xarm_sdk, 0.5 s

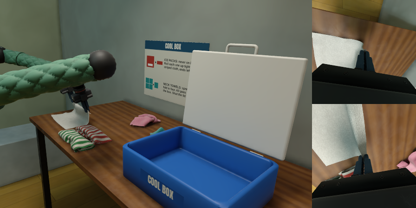R 708 -129 90, 27 -6 -96, 94 -18 27, 4. L 767 120 92, 26 -6 -96, 95 -18 27, 3. Camera -76 -1317 525, 74 61 -27, 64 -77 3
right.set_servo_cartesian([708.3, -128.9, 89.9, 164.2, 0.2, 78.9])
right.set_gripper_position(32)
left.set_servo_cartesian([767.3, 120.4, 92.1, 164.4, 0.4, 78.9])
left.set_gripper_position(26)

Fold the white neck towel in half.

right.set_servo_cartesian([669.0, -120.6, 90.8, 154.5, 0.2, 79.3])
right.set_gripper_position(41)
left.set_servo_cartesian([719.3, 130.2, 92.7, 155.1, 0.3, 78.9])
left.set_gripper_position(42)
